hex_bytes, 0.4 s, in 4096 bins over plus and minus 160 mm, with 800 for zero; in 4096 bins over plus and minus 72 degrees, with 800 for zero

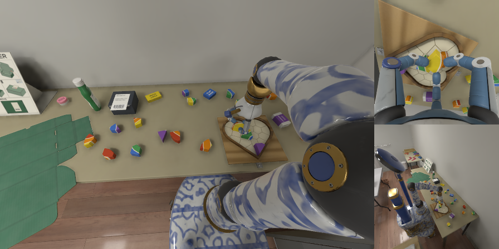R 218 467 336, 0 100 1, 10 -1 99, 32, tips 0 -25 132, 21 12 132, -20 12 133. Base. Camera 535, 0 81 59, 100 0 0

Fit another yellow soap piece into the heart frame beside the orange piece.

7DD7E482480380480DE0B800800800800800800800800800800800800
